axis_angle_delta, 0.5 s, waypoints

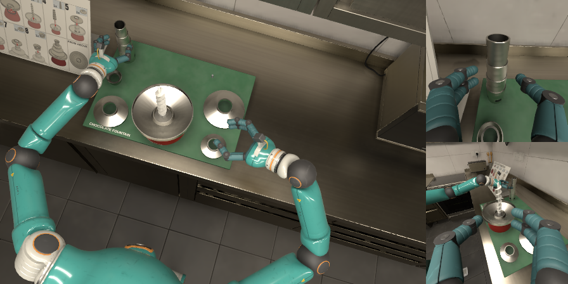R 528 -125 1176, 30 89 -34, 95 -32 0, 49, tips 0 -34 146, 12 33 146, -12 33 146. L 787 332 1011, 94 1 -35, 1 -100 -1, 66, tips 0 42 146, 12 -41 147, -12 -41 147. Base. Camera 171 -125 2090, 33 3 -94, 30 -95 8

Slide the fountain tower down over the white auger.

right position: 0.0 0.0 0.0; gripper: 5.0; thumb: 0.0 0.0 0.0; index: 0.0 0.0 0.0; middle: 0.0 0.0 0.0
left position: 3.7 -0.1 -1.2; rotation: -0.65 0.76 0.01 0.1; gripper: 6.6; thumb: 0.0 0.0 0.0; index: 0.0 0.0 0.0; middle: 0.0 0.0 0.0
base: 0.0 0.0 0.0
